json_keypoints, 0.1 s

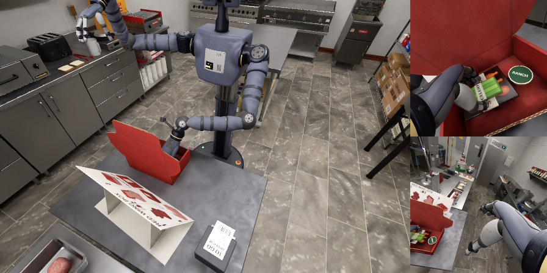R 520 -360 562, 23 29 -93, 97 -8 21, 96, tips 15 -12 123, 21 106 124, 4 106 125, -13 107 122, -28 104 102. L 610 -17 57, 4 -22 -97, -100 -6 -3, 59, tips 15 -9 124, 21 -83 125, 4 -84 126, -13 -84 122, -28 -86 110. Base. Camera 1053 475 845, -62 -35 -70, -50 87 0
{"right": {"points": [492.7, -395.1, 673.9, 463.4, -355.6, 550.0, 576.3, -365.3, 574.5], "thumb": [15.0, -12.1, 123.1], "index": [21.1, 105.7, 124.2], "middle": [3.9, 106.3, 125.3], "ring": [-12.5, 106.7, 121.6], "little": [-28.1, 104.4, 102.2]}, "left": {"points": [604.8, 9.7, 174.0, 570.5, -19.1, 55.9, 649.4, -14.5, 58.3], "thumb": [14.9, -9.1, 124.5], "index": [21.2, -82.8, 125.2], "middle": [3.8, -83.6, 125.5], "ring": [-12.6, -83.9, 121.9], "little": [-27.9, -85.6, 109.6]}, "base": [0.0, 0.0, 0.000]}

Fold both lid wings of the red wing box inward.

{"right": {"points": [492.8, -395.0, 673.9, 463.4, -355.5, 550.0, 576.4, -365.2, 574.5], "thumb": [14.9, -12.0, 123.1], "index": [21.1, 105.6, 124.3]}, "left": {"points": [604.5, 9.3, 182.9, 570.5, -19.4, 64.7, 648.8, -14.9, 67.1], "thumb": [14.8, -9.6, 124.5], "index": [21.1, -83.0, 125.2], "middle": [3.8, -83.8, 125.6], "ring": [-12.6, -84.5, 121.9], "little": [-27.9, -86.5, 109.6]}}
